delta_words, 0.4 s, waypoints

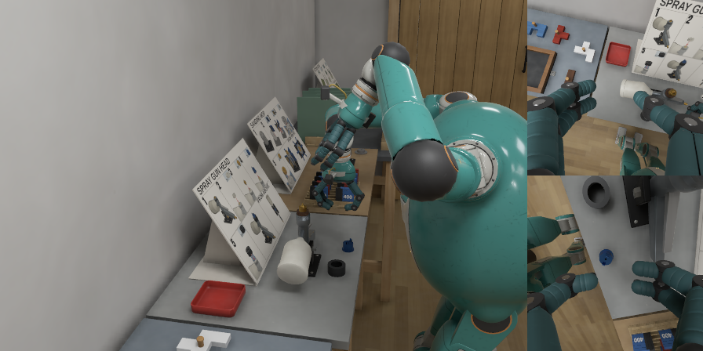R 175 600 1237, -1 100 0, -90 -1 43, 35, tips 0 -27 129, 12 26 131, -12 25 131. L 103 352 984, -57 82 6, 9 -1 100, 43, tips 0 31 145, 12 -30 147, -12 -30 147. Base. Camera 739, -2 37 93, 100 5 0

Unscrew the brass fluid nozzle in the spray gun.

R left 37 up 42 near 22 cw 30 close 1t500500500i500501500m500500500 L right 0 open 1t500500500i500500500m500500499 B500500500
